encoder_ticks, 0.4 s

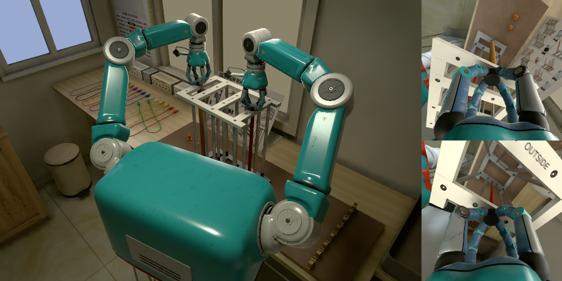R joints 127 32 -84 71 -52 99 -84, 421 -17 429, -1 0 -100, 87 -49 -1, 22, tips 0 -18 121, 17 0 122, 0 17 122, -18 0 122. L joints 132 53 -114 69 -46 95 87, 504 243 427, -1 1 -100, 58 81 0, 21, tips 0 18 122, 17 0 121, 0 -17 121, -18 0 121. Torso joints 443. Base. Camera -402 -321 946, 69 40 -61, 48 -88 -3
3497,2414,1094,2853,1458,3174,1097,22,0,-18,121,17,0,122,0,17,122,-18,0,122,3552,2653,753,2835,1525,3130,3037,21,0,18,122,17,0,121,0,-17,121,-18,0,121,443,0,0,2048

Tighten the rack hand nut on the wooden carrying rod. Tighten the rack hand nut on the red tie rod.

3563,2416,976,2855,1545,3120,1668,7,0,-4,115,-3,-1,111,0,-3,111,3,-1,110,3499,2665,858,2832,1464,3170,2447,6,0,3,114,-1,0,111,0,1,111,1,0,112,444,0,0,2048
